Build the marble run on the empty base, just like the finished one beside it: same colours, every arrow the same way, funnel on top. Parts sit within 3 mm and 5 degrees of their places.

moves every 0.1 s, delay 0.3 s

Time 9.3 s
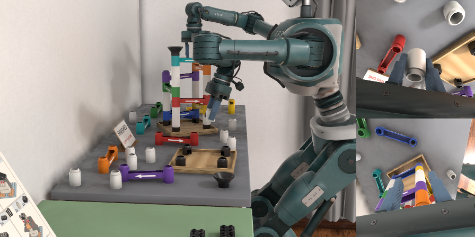C513 R517563769500600499600500497047e585522799 L526602665467594489532500405031e521535603

R488533512500539500500 L479501447500472500500
R488532511500539501500 L479501448499472500500
R489533512500539500500 L479501448499472500500
R489533512500538500500e491506497 L479501449500473500500
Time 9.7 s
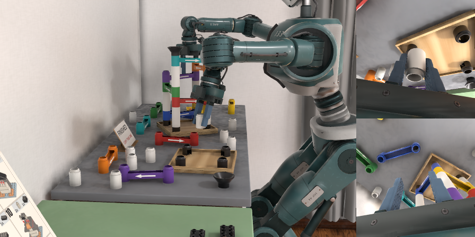C513 R512577774500600499582500443047e584525799 L516602642475594477568500427031e527535583

R488532512501538500500e490505496 L479502450500474501500
R488531511500539501500e489507496 L482505455499478501500
R489532511500539501500 L485509461499482500500
R490530511500536500500 L489512473500488500500
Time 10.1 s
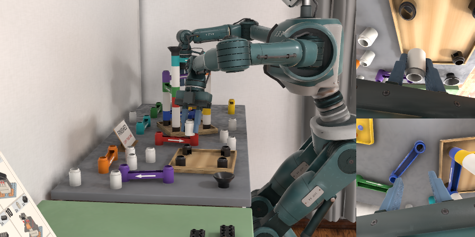C513 R506591779499600499537499407047e580529798 L507603620487594469592500461031e536536568

R491526510500532500500 L493512485500493500500
R492522508500527501500 L497507493
R493518506500521501500 L499502498
R495513505500514500500
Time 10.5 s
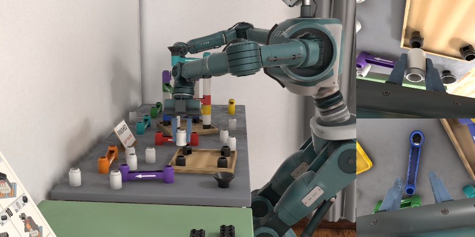C513 R502605783499600499482499402047e575533796 L501607605495594466599500484031e542538561

R497508503500508500500
R499504502500504500500
hold
hold
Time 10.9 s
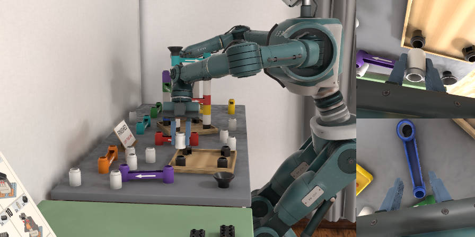C513 R499612786499600499455499411047e572536795 L500608604495594466599500485031e542538560

hold
R500511499 L500507500
R500521499 L500514500
R501527499 L500516500
R501526499 L500513500
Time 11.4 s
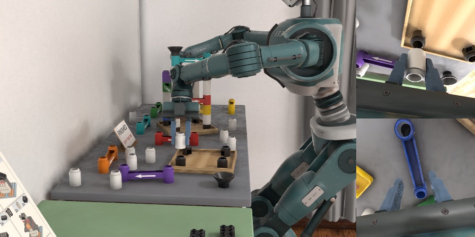C513 R499612786499600499453499412047e572536795 L500608604495594466599500485031e542538560

R501521499 L500510500
R500514500500500500460 L500507500
R500506500500500500460 L500505500
R500502500500500500460 L500504500
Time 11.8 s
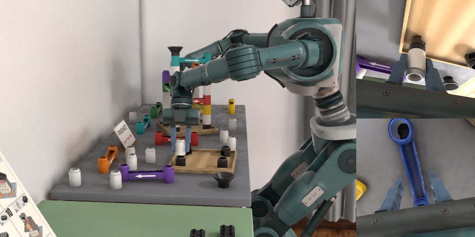C513 R499623786499600499453499412047e570541794 L500614604495594466599500485031e542541561

R500500500500500500467 L500504500
L500504500
hold
hold
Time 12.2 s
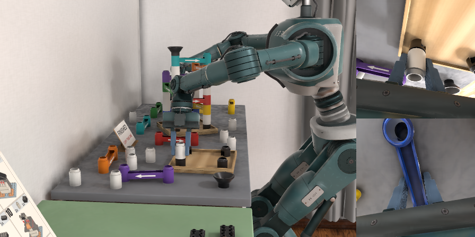C513 R499626786499600499453499412024e569542793 L500616604495594466599500485031e541542562

L500501500500499500514
hold
hold
hold
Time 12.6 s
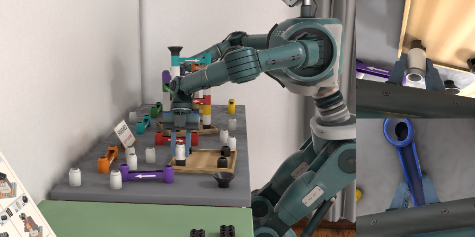C513 R499626786499600499453499412023e569542793 L500617604495594465599500485031e541542562

R500495500 L500496500
R500487500 L500487500
R499474500 L500476499
R500461500e505481504 L501465497e503494497
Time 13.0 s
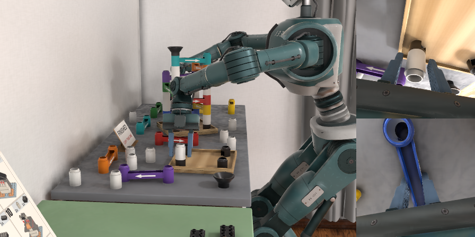C513 R499626786499600499453499412023e569542793 L500617604495594465599500486045e541542562

R500452500 L501462494500500500507
R500447499e504488503 L502466490e509482491
R500445500e506480502 L493473490
R501445500 L478480491
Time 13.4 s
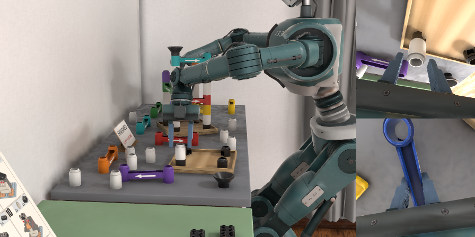C513 R499616786499600499453499412023e571537794 L500608604495594465599500486045e543540560

R500444500 L463487493
R500445500 L452493496
R499445499 L447497499
R500445497 L445501500
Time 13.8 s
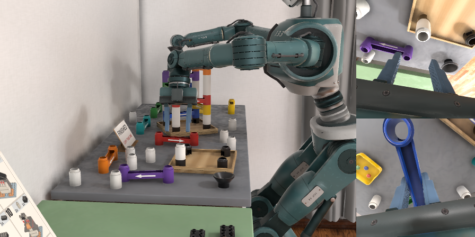C513 R499592786499600499453499412023e574529795 L496595600495594466599500486052e544533559

R501447491 L448505500
R501449484 L454508500500500501500
R502454474e494477488 L466512500
R502461463 L478514500
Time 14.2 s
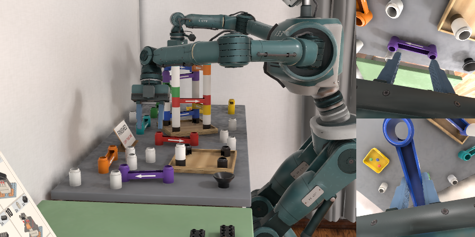C513 R499568785499600499453499412023e575521794 L474593599496594466599499486052e535533570

R503469455 L489512500
R503478451 L496506501
R503482449
R504484447 L500501500
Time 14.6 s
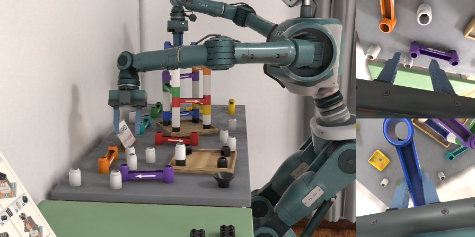C513 R500548775499600499453499412023e572512789 L460598599496594466599499487052e528537582

R504485446
R503485446e487484478
R503485447e487483475
R504485447e486484473
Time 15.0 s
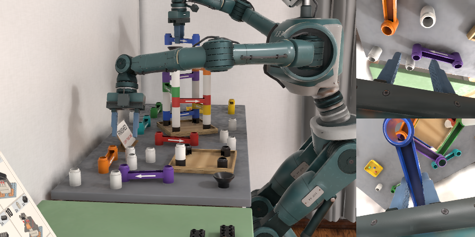C513 R502540753500600500453499411023e568506783 L458599600496594466599500486052e527537583

R504485447
R503485447
R503485446
R503486447
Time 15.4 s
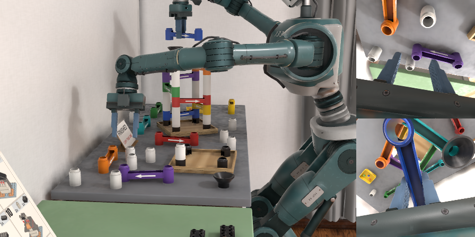C513 R504533729500600500454500411023e562500773 L458600599495594466599500486052e527537583

R504492447
R504502448
R503517456
R502534468
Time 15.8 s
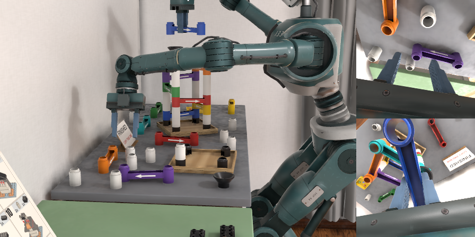C513 R505527706500600500454500411023e556494758 L458600599495594466599500486052e527537583

R501543481e491511496
R500542492
R500535498
R500525500
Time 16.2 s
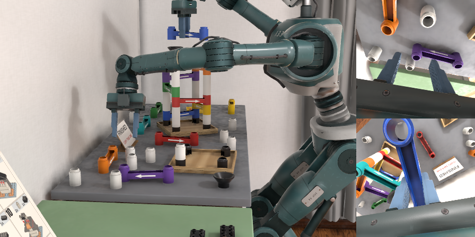C513 R507534687500600500454500411023e551495747 L459600599495594466599500486052e527537583

R500515500
R500506500
hold
hold
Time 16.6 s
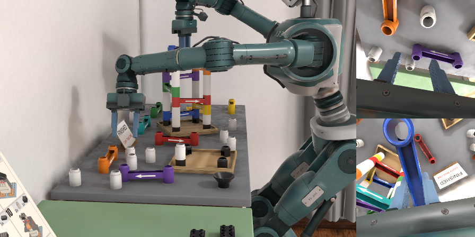C513 R507549685500600499453499411023e548500748 L458600599495594466599500486052e527537583

hold
B499502500
B499507500
B500513500
B500520500
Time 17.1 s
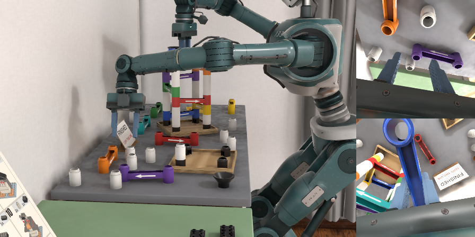C513 R507551685500600499453499411023e548500749 L458600599495594466599500486052e527537583

B500526500
B499531500
B499533501
B499534501
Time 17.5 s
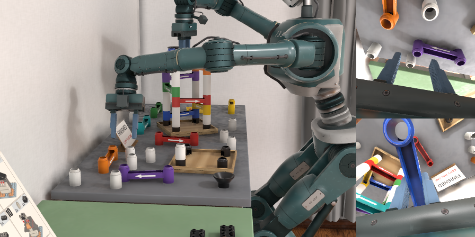C513 R506551680500600499453499411023e547500744 L458600594495594466599500486052e527537577

B500532500
B500530500
B500526500
B499521500
